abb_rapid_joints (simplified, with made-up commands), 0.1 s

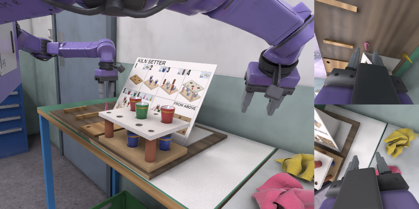R joints 105 43 64 59 -28 -69 -31, 696 -288 186, 34 45 -83, 80 -60 0, 52. L joints 55 72 122 118 43 114 -61, 436 307 96, 1 0 -100, 92 40 0, 40. Torso joints 749. Base. Camera 246 -637 307, 42 87 -25, 91 -42 6
T_ROB_R: MoveAbsJ [105.5,42.9,63.6,58.9,-27.9,-68.5,-30.9], v10, fine, tool0;
T_ROB_R: g_MoveTo 52.3;
T_ROB_L: MoveAbsJ [54.6,72.2,122.0,118.5,42.5,113.5,-60.7], v10, fine, tool0;
T_ROB_L: g_MoveTo 39.7;
Set_torso [748.6];
Set_base [0.0,0.0,0.0];

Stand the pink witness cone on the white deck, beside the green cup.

T_ROB_L: MoveAbsJ [54.1,72.1,121.8,118.4,42.4,112.9,-60.4], v20, fine, tool0;
